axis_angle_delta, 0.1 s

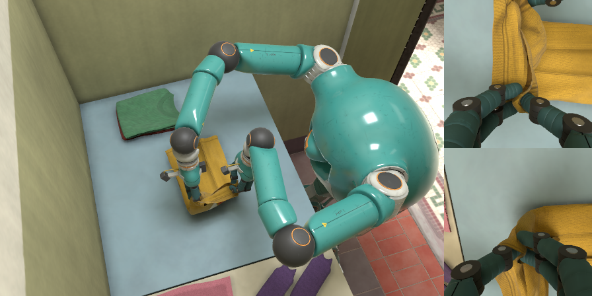R 552 46 140, -1 20 -98, 6 -98 -20, 0, tips 0 -3 146, 12 6 147, -12 8 147. L 425 36 138, 27 -4 -96, 13 -99 7, 0, tips 0 9 145, 12 -4 146, -12 -6 147. Base. Camera 598 664 1340, -12 -53 -84, -97 23 -2

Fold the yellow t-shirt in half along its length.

right position: 0.3 -2.0 0.6; rotation: 0.89 -0.06 0.46 2.2; thumb: 0.0 2.6 -1.7; index: 0.0 -2.1 -1.1; middle: 0.0 -2.3 -1.2
left position: 0.3 -2.0 0.5; rotation: 0.97 0.12 -0.21 2.4; thumb: 0.0 -2.5 -1.4; index: 0.0 2.0 -1.1; middle: 0.0 2.0 -1.1
base: 0.0 0.0 0.0
